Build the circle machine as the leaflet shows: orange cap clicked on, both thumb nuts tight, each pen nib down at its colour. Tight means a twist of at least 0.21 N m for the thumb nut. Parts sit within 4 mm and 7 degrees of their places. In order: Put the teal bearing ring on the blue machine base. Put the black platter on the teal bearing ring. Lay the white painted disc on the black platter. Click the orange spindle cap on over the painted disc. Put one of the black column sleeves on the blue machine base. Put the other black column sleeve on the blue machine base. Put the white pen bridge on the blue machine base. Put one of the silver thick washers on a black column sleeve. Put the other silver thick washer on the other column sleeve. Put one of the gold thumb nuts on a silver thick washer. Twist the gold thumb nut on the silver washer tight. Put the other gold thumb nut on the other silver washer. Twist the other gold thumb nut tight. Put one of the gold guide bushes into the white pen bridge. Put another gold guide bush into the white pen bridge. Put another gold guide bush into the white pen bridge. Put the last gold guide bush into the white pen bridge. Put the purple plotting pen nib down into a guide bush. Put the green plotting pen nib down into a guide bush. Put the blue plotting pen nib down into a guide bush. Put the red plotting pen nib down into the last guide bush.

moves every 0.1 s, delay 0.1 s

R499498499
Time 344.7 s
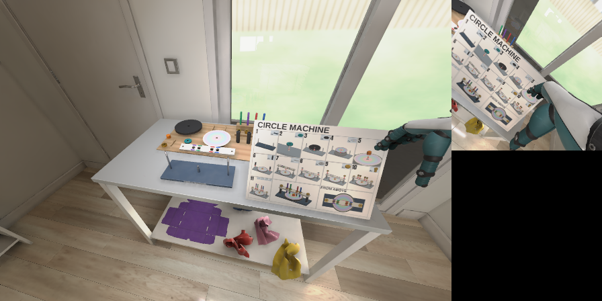C540 R601564314500600500509500600096t515488623i521606624m504606625r487607622l472604602e617581248 E505529

R499496499
R499492499e500495497
R498486499501500500500e499490497
R498479497e499483494
R498472495502500500500e500477493
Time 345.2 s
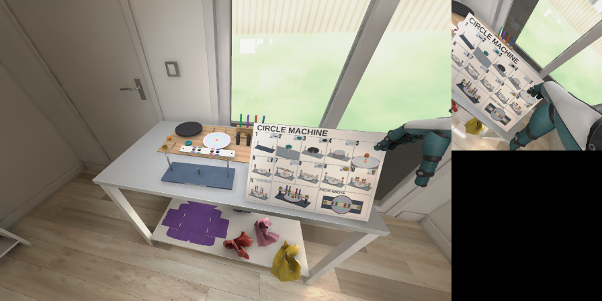C538 R601563316500600501509499600096t515488623i521606624m504606625r487607622l472604602e617583250 E505529

R498462493503500499500e500472496
R498455492504500499500e500467497
R497455492e500467496
R498458493503500500500e502467493
R498461493503500500500e502468492
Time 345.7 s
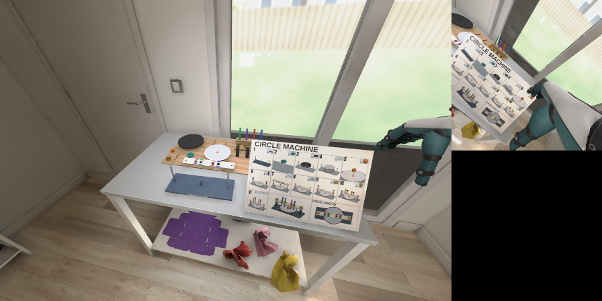C535 R602558319500600507509493599096t515488623i521606624m504606625r487607622l472604602e617582256 E505529

R498462494e502469492
R498463494502500499500e502470492
R497464494502500499500e502470492
R497464495502500499500e502470492
R497465495502500500500e502470492
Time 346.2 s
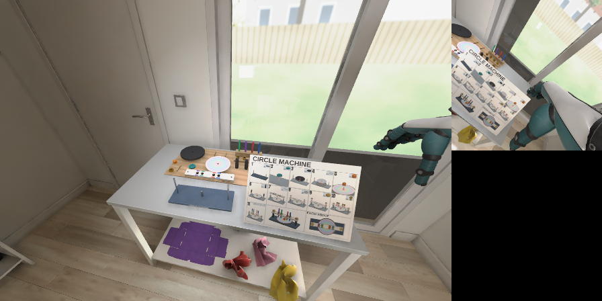C533 R602555321501599510509490599096t515488623i521606624m504606625r487607622l472604602e617580259 E505529

R498465495e502470492
R498464495501501500500e503469492
R498465496501501499500e503470493
R498467496501500499500e502471493
R498468497501500499500e502471493
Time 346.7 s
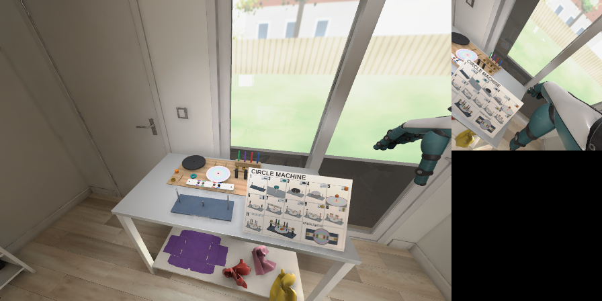C532 R602553323501599513509487599096t515488623i521606624m504606625r487607622l472604602e617580262 E505529

R498468497e502471493
R498467498e502471494
R497468498500500500500e503471494
R498469498e503472494
R498472499e503474493
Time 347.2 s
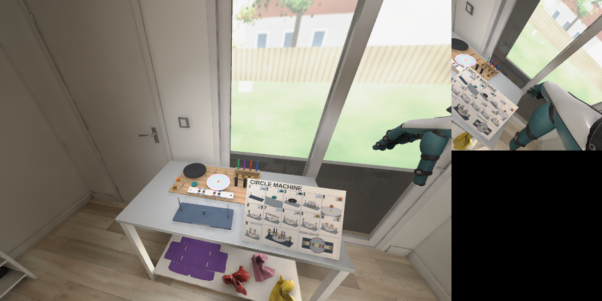C530 R602552324500599515509485599096t515488623i521606624m504606625r487607622l472604602e617581264 E505529

R498477499e504475490
R498483500500500499500e505480489
R498488500e505487490
R498493501501500500500e503494494
R498496500
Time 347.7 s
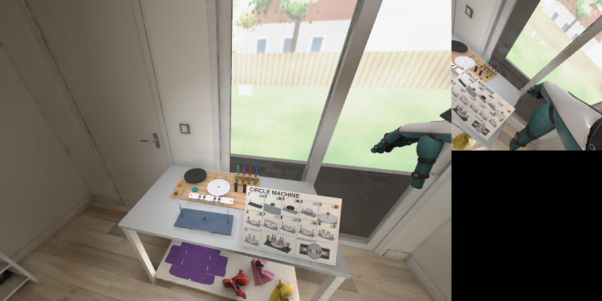C530 R602553324501599515509485598096t515488623i521606624m504606625r487607622l472604602e618580262 E505529

hold
hold
hold
hold
R500502505
R502508509499499500500
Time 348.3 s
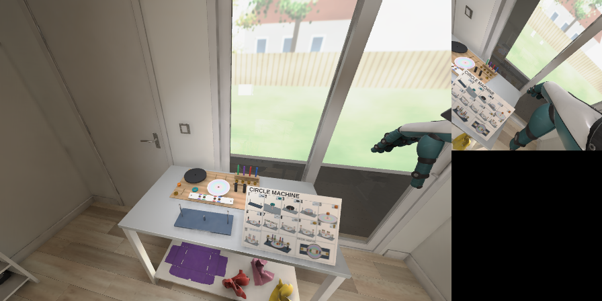C530 R603554325501599515509485598096t515488623i521606624m504606625r487607622l472604602e618580262 E505529

R503512511
R503512510
R502507507
hold
R498498500
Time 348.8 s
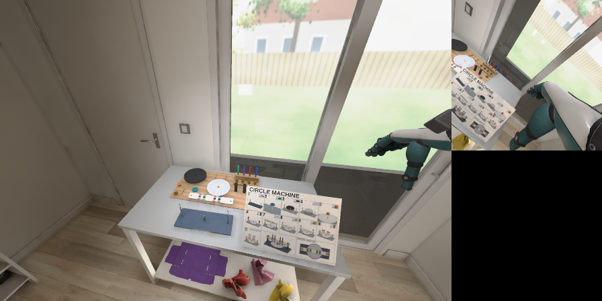C530 R604559329501599514508486599096t515488623i521606624m504606625r487607622l472604602e617583261 E505529

hold
hold
Rm500499500
Ri498500500m500485500r500492501l500499501
Ri496500500m500453485r500462496l502480507
Ri495500500m501445465r502437471l505448498
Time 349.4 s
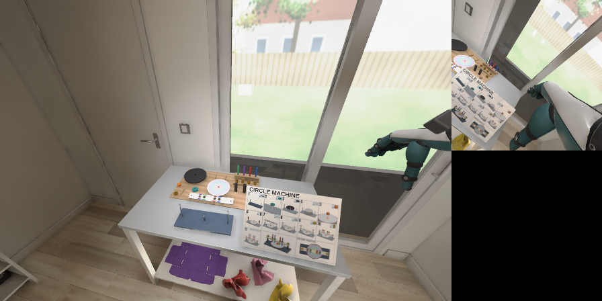C530 R604559329501599514508486599096t515488623i520606624m504596625r487601622l472603603e617583261 E505529

Rm502459453r502447450l507438471
Ri498500500m502483465r502474452l505459452
Rm501495483r501496473l502486462
Rl500500483
hold
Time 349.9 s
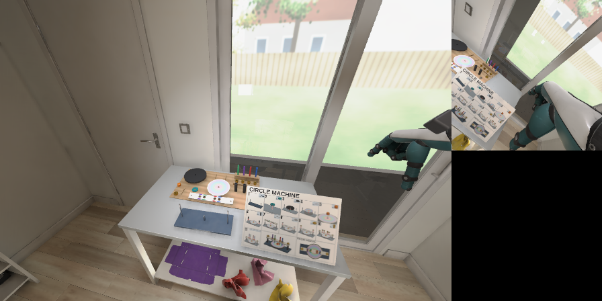C530 R604559328501599514508486599071t515488623i516605624m506544575r490540568l478538562e617583261 E505529

Rm500500499r500500499l500501498 B501500502
Rr500500499l501501499 B505502509
Rl501501499 B511504519
B517506530
B522508541
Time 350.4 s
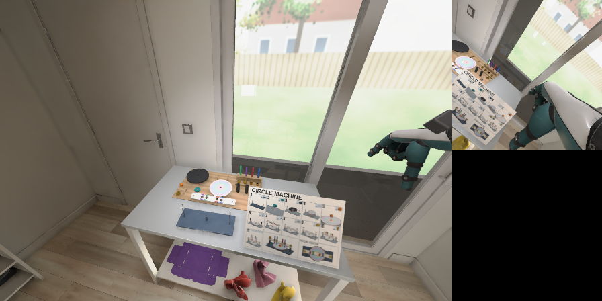C530 R604558329501599515508485599072t515488623i515605624m506544574r490540566l479539560e617583263 E505529

B527511550
B532513558
B536515565
B538516570
B541517576
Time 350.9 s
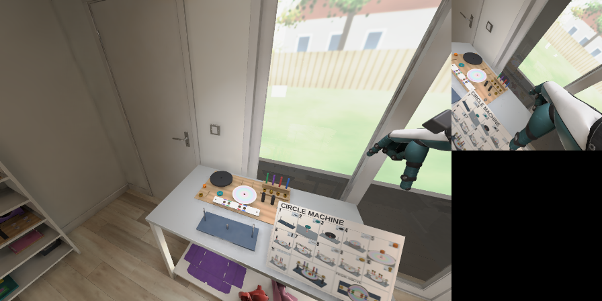C530 R604559329501599514508486599072t515488623i515605624m506544574r490540566l479539560e616583262 E505529

B543518580
B544519582
B544519582
B544519582
B543519580
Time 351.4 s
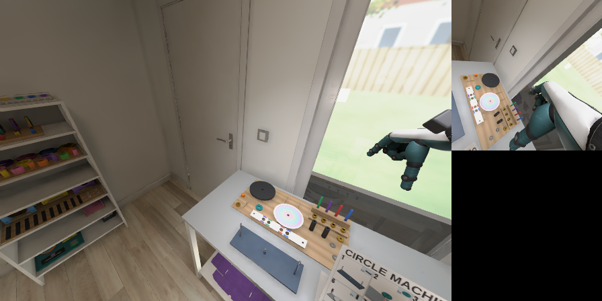C530 R604559328501599514508486599072t515488623i515606624m506544574r490540566l479539560e616583261 E505529

B542518577
B539516572
B536515566
B531513558
B527511550
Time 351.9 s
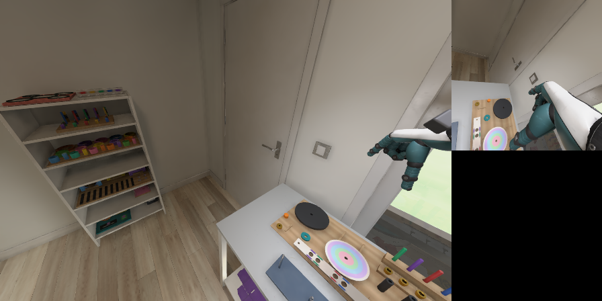C530 R604559328501599514508486599072t515488623i515606624m506544574r490540566l479539560e617583259 E505529

B522509541
B517506531
B512504521
B506502511
hold
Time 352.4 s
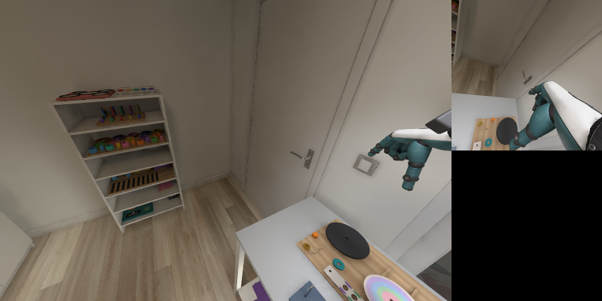C530 R604558328501599514508486599072t515488623i515606624m506544574r490540566l479539560e618583259 E505529

hold
hold
hold
hold
hold
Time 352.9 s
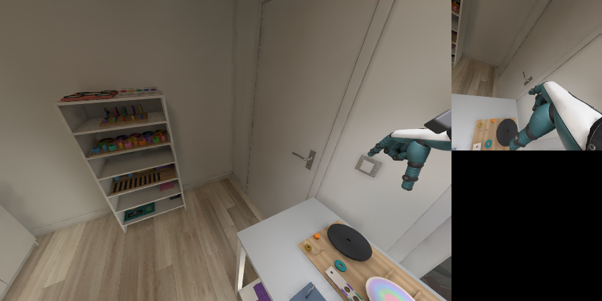C530 R604559329501599514508486599072t515488623i515606624m506544574r490540566l479539560e617583261 E505529

hold
hold
hold
E497501
E481506
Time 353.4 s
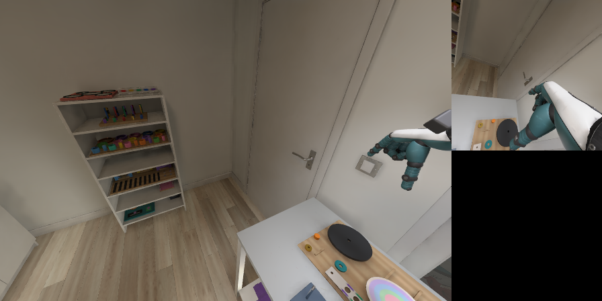C530 R604559329501599514508486599072t515488623i515606624m506544574r490540566l479539560e617583261 E505529

E453515
E419526
E387537
E364545
E350549
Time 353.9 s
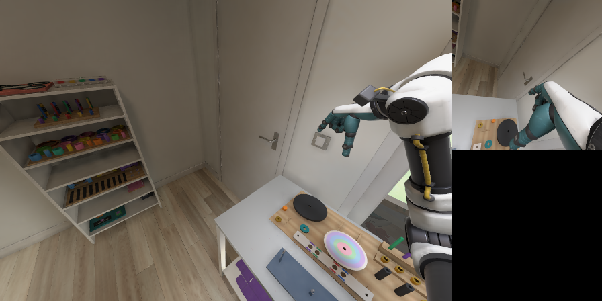C538 R553555363495599513467486593072t515488623i515606624m506544574r490540566l479539560e593580307 E481537

E347550
E356547
E375541
E404531
E440520
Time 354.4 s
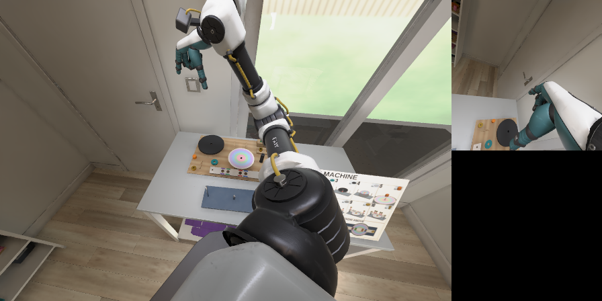C551 R456551368488599507415486551072t515488623i515606624m506544574r490540566l479539560e522575350 E442550

hold
hold
hold
hold
hold
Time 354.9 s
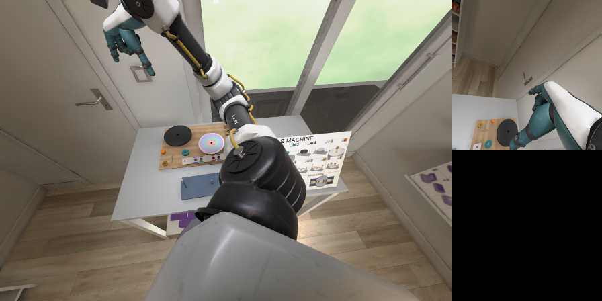C554 R435550360487599505408486538072t515488623i515606624m506544574r490540566l479539560e504574352 E433553

hold
R493512504t500503501i500497501
R487527510500500499500t500512501i500489501
R483544515500499498500i500489501
R483550516500498498500t500511500i500487497
R485556515500497498500t500509496i500487489
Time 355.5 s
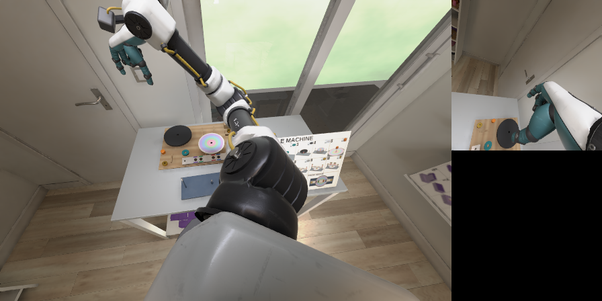C554 R429567366489599504408488536050t515501624i516589624m506544574r490540566l479539560e509580351 E433553

R487558513499497499500t500511489i500486483
R492558510499496499500t501513485i500494491
R496558509500495498500t500510496i500497502m500500499r500500499l500500499
R500559507500493498500t499500496i500500497m500499500r500500499
R503560507500492498500t499502497i500497498m500500499
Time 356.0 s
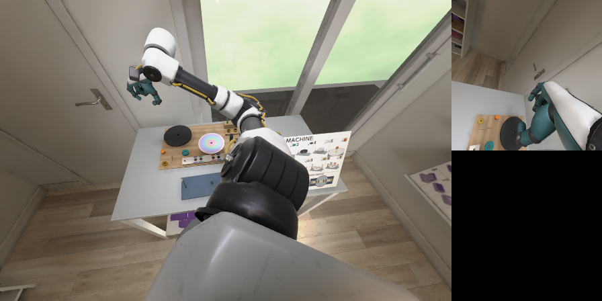C554 R427593371492600502405491529030t515516614i516579614m506543574r490540566l479539559e522587347 E433553

R506560506499491498500t500509494i501491495m500500498r500500498l500500498
R508559506499491498500t500501495i500501497m500501500r500500501l500500501
R511559506500490498500t500501501i500499499r500500501l500499500
R512559506500490498500t501495499i500505499m500500502l500500501
R513559507500489497500
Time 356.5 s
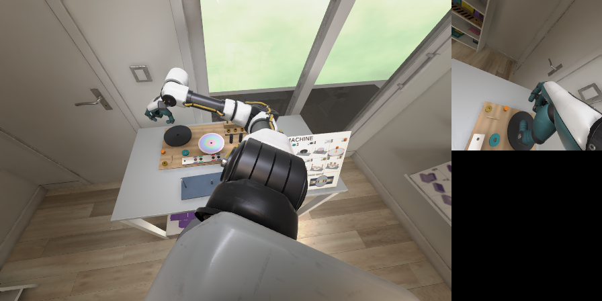C554 R431623375495600501401495514027t515518609i516576608m506544574r490540566l478539559e531590344 E433553

R512558508500490498500
R511558510500490498500t500499499
R511559511500490498500
R509558512501491498500
R507558512501492499500
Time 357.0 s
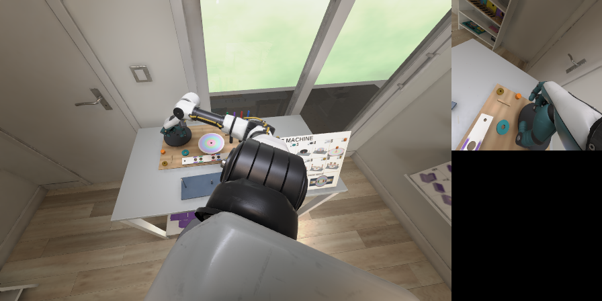C554 R437652380499600500400499497030t516516607i516578608m506544575r490540566l478539559e527603337 E433553

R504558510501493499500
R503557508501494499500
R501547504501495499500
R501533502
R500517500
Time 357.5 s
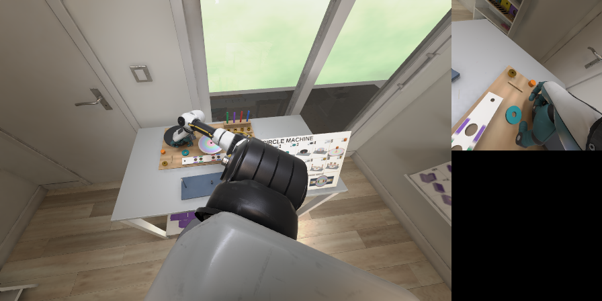C554 R439677384500600500401500488030t516516607i516578608m506544575r490540566l478539559e514611331 E433553

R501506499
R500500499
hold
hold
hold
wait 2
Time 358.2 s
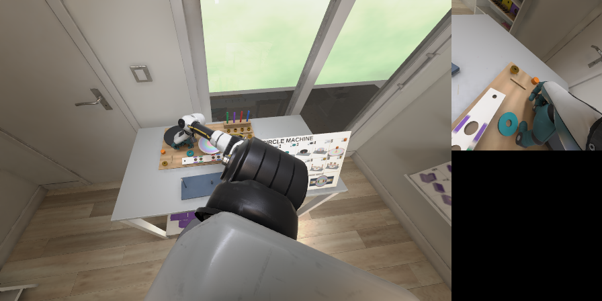C554 R439679384500600500401500488030t516516607i516578608m506544575r490540566l478539559e512611330 E433553

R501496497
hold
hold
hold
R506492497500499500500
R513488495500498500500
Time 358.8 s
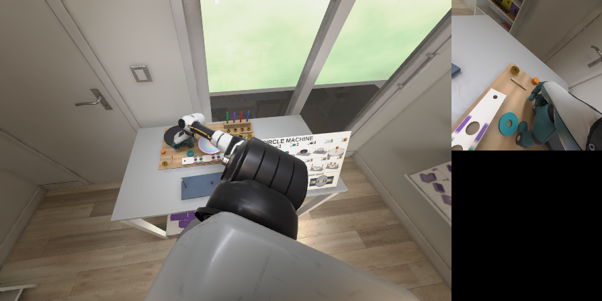C554 R439678384500600500401500488030t516516607i516578608m506544575r490540566l478539559e514611330 E433553

R520493492
R522503491499501501500
R516511493
R508513496
R501509498
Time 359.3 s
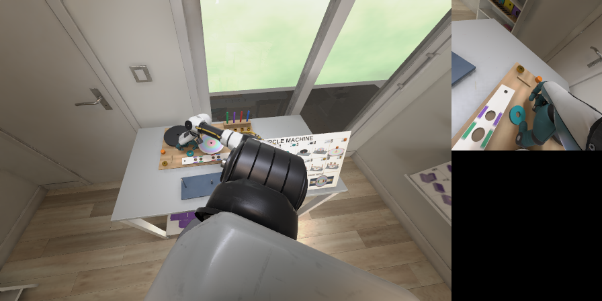C554 R447680381499600499401499488030t516516607i516578608m506544575r490540566l478539559e523610331 E433553

hold
hold
hold
hold
R500505499501501499500
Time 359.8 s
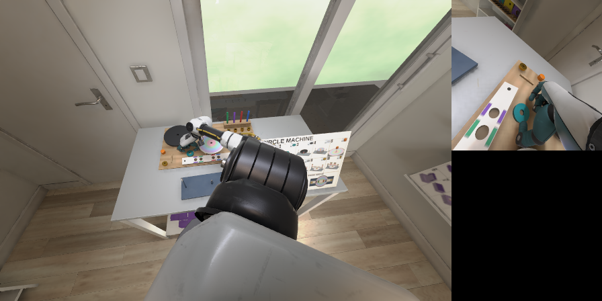C554 R447681381499600499401499488030t516516607i516578608m506544575r490540566l478539559e523611330 E433553

R499512500
R499515500
R499513500
R499510499
R500507499
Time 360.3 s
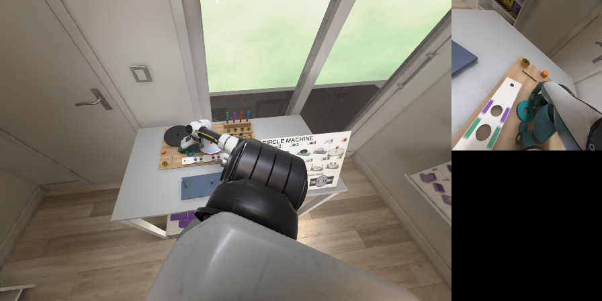C554 R447687381500600500401500489030t516516607i516578607m506544575r490540566l478539559e519613328 E433553

hold
R501503499
Ri499500500
hold
hold
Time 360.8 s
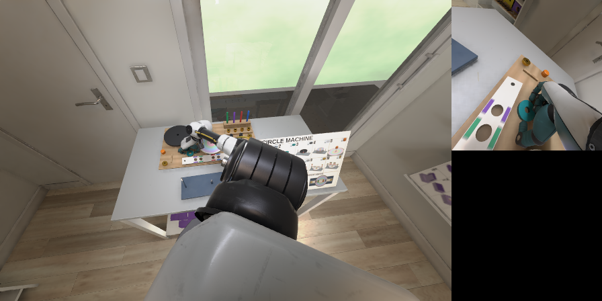C554 R446687382500600500401500489030t516516607i516578607m506544575r490540566l478539559e518613329 E433553

Rt500505500i500495501
R500501499
R500500498
Rt500499500i501495500
Rt500501499i500498499m500500499
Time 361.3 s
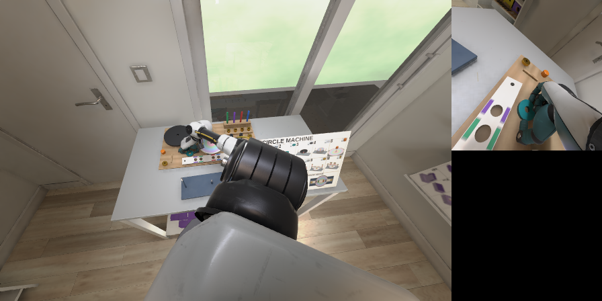C554 R446687381500600500401500489025t516519607i516574608m506544575r490540566l478539559e518613328 E433553

Rt500503499i500497499m500500497r500500497l501500498
hold
R501499499t501504500i501497500m500500497r500500497l501500497
Rm500500497r500500497
Rm500500497r500500497l500500498
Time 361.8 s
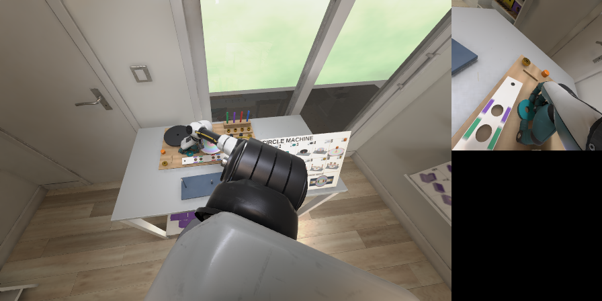C554 R447687382500600500401500489024t516520607i517574607m506544570r490540562l479539556e518613328 E433553

Rm500500497r500500497l500500498
hold
Ri500496499m500500497r500501498l500501498
hold
hold
R501488497500503500500m500501498r500501499l500501499
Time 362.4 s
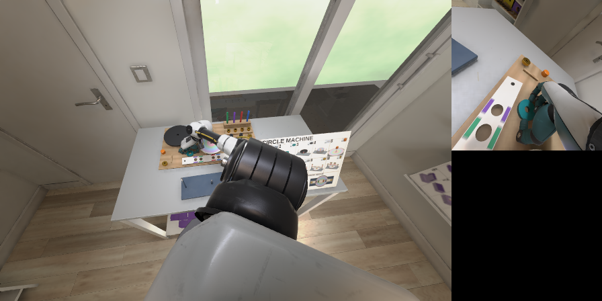C554 R447688382500600500401500489024t516520607i517574607m506544566r490541559l478540553e518613329 E433553

R501477495500506500500
R500469488500512500500
R498470478500516499500
R496475467500520500500
R496481460500521500500
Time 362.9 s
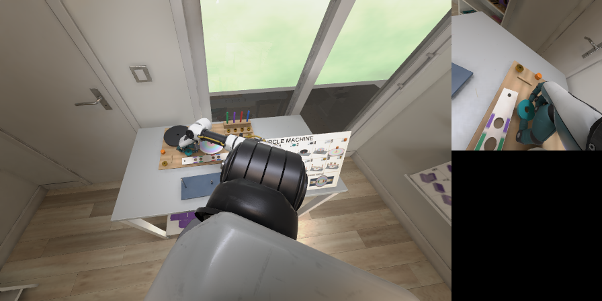C554 R446676372501600500401501512024t517520607i517574607m506545564r490542558l478541553e532612326 E433553

R500487455500521500500
R505491453500521500500
R515494454500521501500
R524496455500521501500
R533497458500521500500
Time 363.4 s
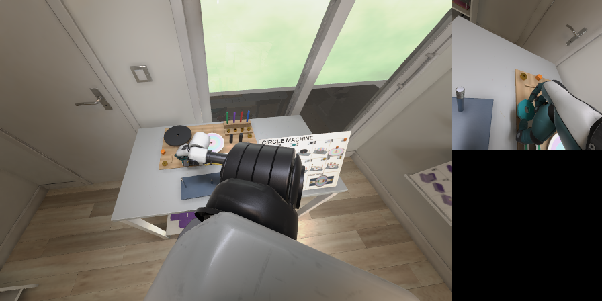C554 R453672351500600500411500546024t517520607i517574607m506545564r490542558l478541553e547617312 E433553

R539498461500521500500
R545498464499521499500
R549498467499520499500
R550498472500520500500
R548499476500519500500
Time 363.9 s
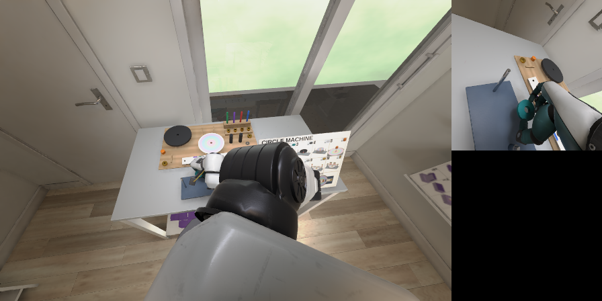C554 R475672336500600500432500573024t517520607i517573607m506545564r490542558l478541553e566611296 E433553

R535503483500515500500
R519505491500509499500
R506506497
R500504499500502499500
hold
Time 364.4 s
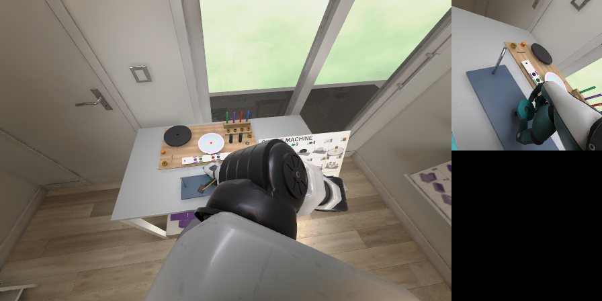C554 R483674333500600500440500580024t517520607i517573607m506545564r490542558l478541553e572608288 E433553

R499501499
hold
hold
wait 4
R498499500
R497500500
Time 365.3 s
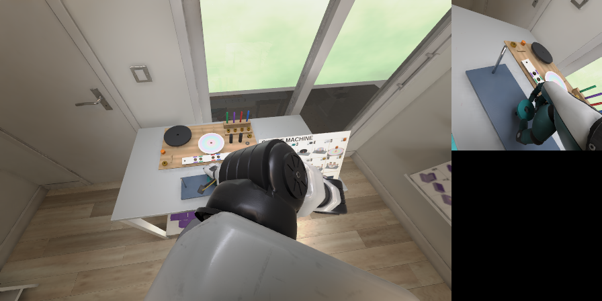C554 R483675333500600500441500581024t517520607i517573607m506545564r490542558l478541553e571608288 E433553

hold
hold
hold
R499501500500499500500
R499503500
R499506500
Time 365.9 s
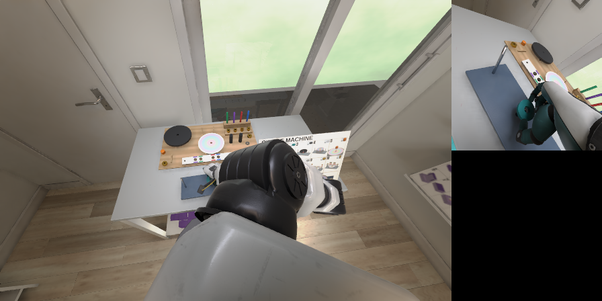C554 R482676333500600500440500580024t517520607i517573607m506545564r490542558l478541553e571609288 E433553

R498508500
R498513500
R499516499
R499515499
R499510499
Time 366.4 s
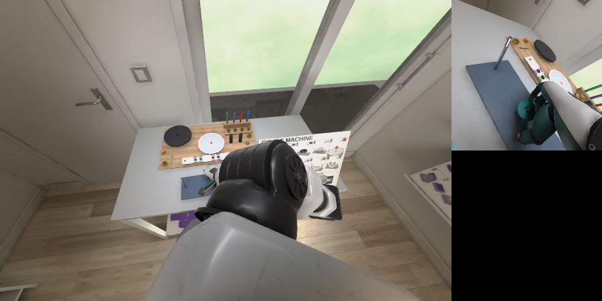C554 R482682333500600500440500580024t516520607i517573607m506545564r490542558l478541553e568612284 E433553

R499505500
hold
Rt500504498i500497500r499501499
hold
hold
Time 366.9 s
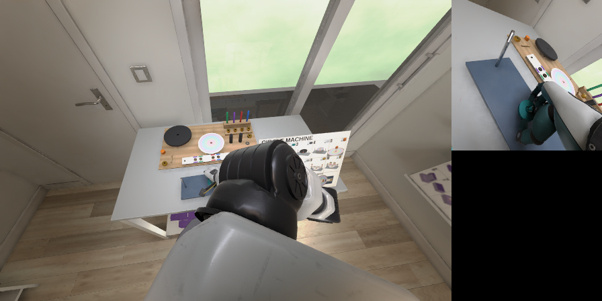C554 R482684333500600500440500580024t517520606i516574608m506545564r490542557l478541553e568613283 E433553

Rt500501500i500498500
Rt500499501i500499500r501499500
Rt499497501i500502499
Rt499496500i500504499
Rt499496500
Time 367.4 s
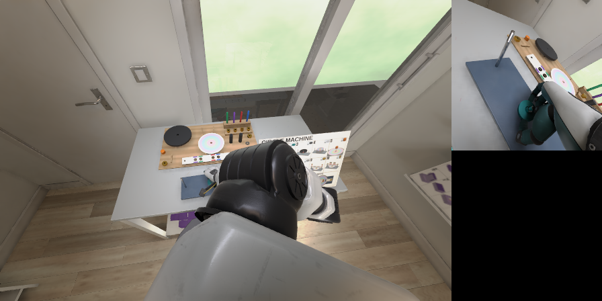C554 R482683333500600500440500580029t516517607i516577607m506545564r491541557l478541552e568613283 E433553

R499499499m500499504r500500503l500500502
Rt500499500m500499507r500499504
Rm500499507l501498503
R499495499m500500503l501498504
R498486499m500500503r499500502
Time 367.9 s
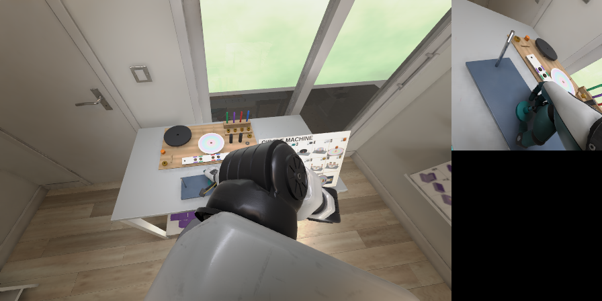C554 R482683333500600500440500580030t516515607i516578607m506544571r491540562l479539557e568613283 E433553

R498479500m500500503
R498476501r500500502l500500502
R498482501r500500502
R498489500r500500502
Rr500500502
